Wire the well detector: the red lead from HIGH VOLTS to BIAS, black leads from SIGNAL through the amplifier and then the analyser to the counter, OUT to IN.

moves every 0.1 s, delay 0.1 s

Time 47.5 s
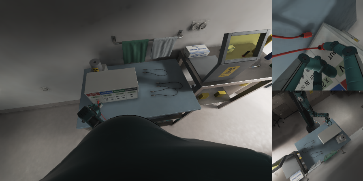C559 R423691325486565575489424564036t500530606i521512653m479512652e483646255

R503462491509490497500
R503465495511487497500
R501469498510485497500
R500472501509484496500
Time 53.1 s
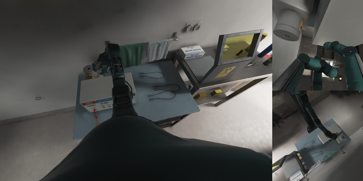C559 R432643375438576478506476403036t500530606i521512653m479512652e483614309

hold
hold
hold
hold
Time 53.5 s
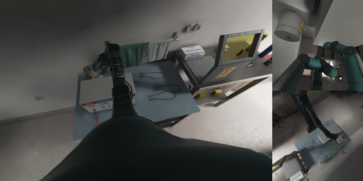C559 R432642376438576478506477403036t500530607i521512653m479512652e483614311

hold
Re500503501
R500499499e500505502
Re499506503
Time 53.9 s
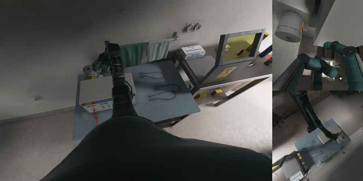C559 R432641375438576478506476403036t500530606i521512653m479512652e483614310

Re499507503
R500499501e499509504
Re499509504
Re499510505
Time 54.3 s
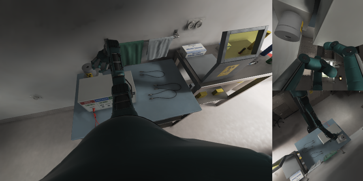C559 R432634375438576478506476403036t500530606i521512653m479512652e483611311

Re499511505
Re499511506
Re499511506
Re499511506
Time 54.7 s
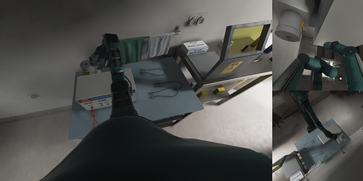C559 R432627375438576478506476403036t500530606i521512653m479512652e482608314

Re499510506
Re499510506
Re499510506
Re499509506
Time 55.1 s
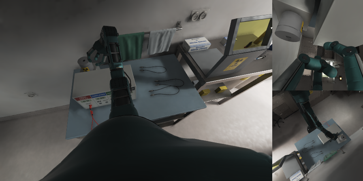C559 R432618375438576478506477403036t500530606i521512653m479512652e482604316

Re499508506
Re499508506
Re499508506
Re499508506
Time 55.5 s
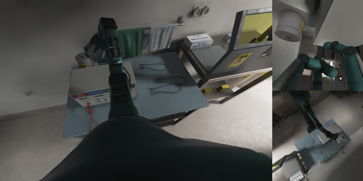C559 R432609375438576478506477403036t500530607i521512653m479512652e481599318

Re499508506
Re499507505
R500500500e499505504
Re499504503
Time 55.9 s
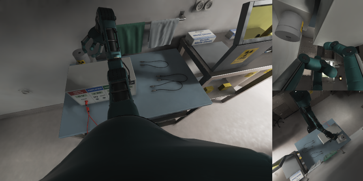C559 R432601375438576478506477403036t500530606i521512653m479512652e481594321

R500501500
Re500502501
hold
hold
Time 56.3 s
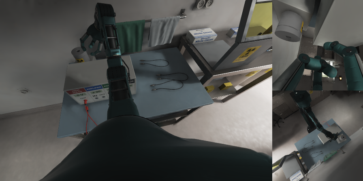C559 R432598375438576478506476403036t500530607i521512653m479512652e481592321

hold
hold
R504503509507499500500
R508506519514498500500
R509509527516498500500
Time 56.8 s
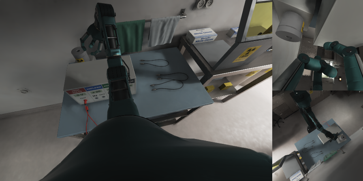C559 R433599378439577483507483402036t500530606i521512653m479512652e482594321

R506513531515497499500
R499524530508497499500
R493534525499498500500
R491539513493498500500
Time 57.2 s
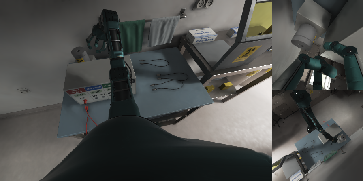C559 R434607391440579492512499401036t500530606i521512653m479512652e483592322

R492539502489499500500
R494534495489501500500
R496527493491501500500
R497521493493501500500
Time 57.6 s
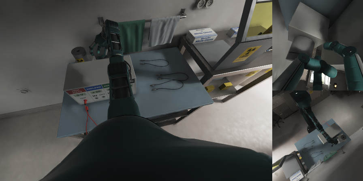C559 R431624391440577478513482402036t500530607i521512653m479512652e482588323

R497515494494500500500
R498509496
hold
hold
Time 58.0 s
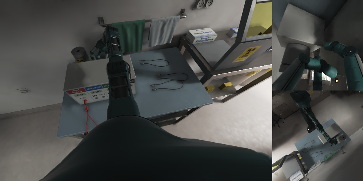C559 R430629389440575474513477404036t500530606i521512653m479512652e481587323

hold
Rt500496511i491495499m509495500
Rt500482530i491495501m509495501
Rt500479531i491495501m509495501
